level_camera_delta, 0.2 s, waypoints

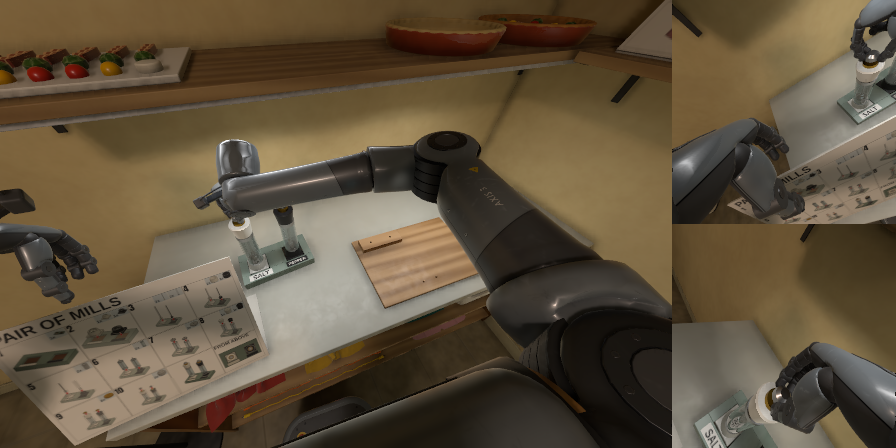R -266 420 422, 0 100 1, -73 0 68, 18, tips 16 29 123, 25 63 124, 6 63 124, -13 41 57. L -448 346 190, 18 94 -30, 50 -35 -79, 59, tips 17 -9 124, 27 -85 125, 6 -85 125, -16 -85 121. Base. Head -16 47. Camera 683, 0 73 68, 100 0 0

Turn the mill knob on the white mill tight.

R498499500500551500485t501511497i500495498m500496499r500500500 L500500500500500500501t500500500i500500500m500500500r500500500 B500500500
